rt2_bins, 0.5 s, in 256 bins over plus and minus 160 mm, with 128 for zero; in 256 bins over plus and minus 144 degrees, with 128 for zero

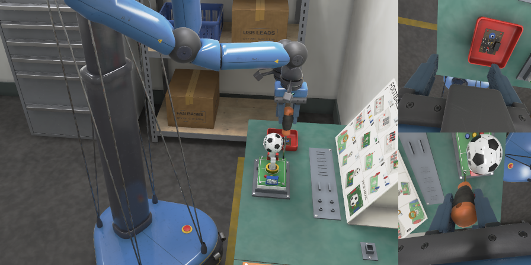R 478 249 208, 0 0 -100, -78 -63 0, 33. L 342 408 116, 0 0 -100, 59 -81 0, 84. Base. Camera 1123 -775 1045, -57 56 -60, 72 70 -3

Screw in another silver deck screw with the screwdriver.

0 128 129 126 128 128 172 255 128 128 128 128 128 128 27 128 128 128
